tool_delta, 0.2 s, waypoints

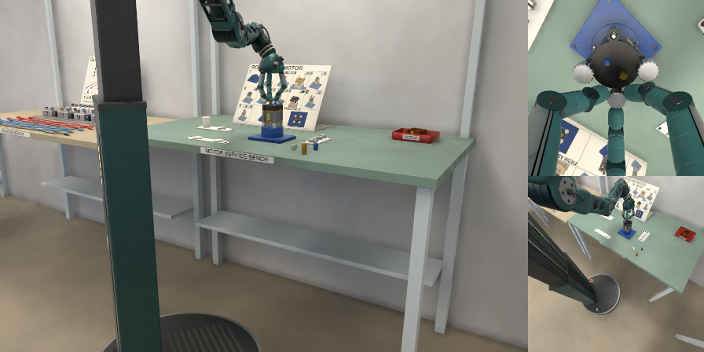R 27 162 1711, 0 100 0, -93 0 36, 20, tips 0 -18 151, 16 9 152, -15 9 151. Base. Camera 1166, 0 26 96, 100 0 0

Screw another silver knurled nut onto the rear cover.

R501500500500500442499t500500500i499499499m500499500 B500500500
